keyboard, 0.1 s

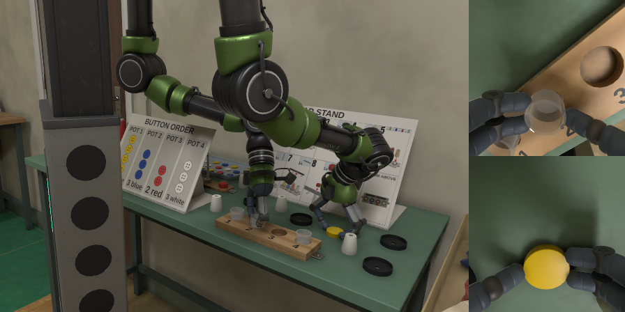R 261 427 844, 3 100 -3, 68 -4 -73, 35, tips 0 -28 130, 12 24 131, -12 24 131. L 70 403 844, -2 100 6, 12 6 -99, 27, tips 0 23 129, 12 -22 130, -12 -21 130. Base. Camera 429, 1 27 96, 100 -3 0

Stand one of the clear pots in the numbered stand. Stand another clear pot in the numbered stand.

R> r2 x15 thumb 0 2 -1 index 0 -2 -1 middle 0 -1 -1 L> x15
